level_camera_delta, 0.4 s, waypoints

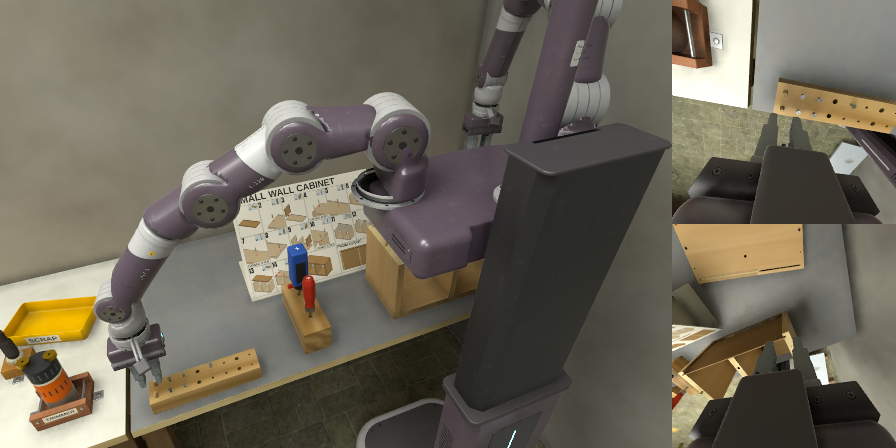R 399 536 1110, 0 100 -1, 99 0 17, 26. L -398 754 534, 0 100 0, 92 0 39, 20. Base. Camera 1659, -1 57 82, 100 2 0

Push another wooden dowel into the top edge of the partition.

R500500500 L496551501500500500500 B500500500
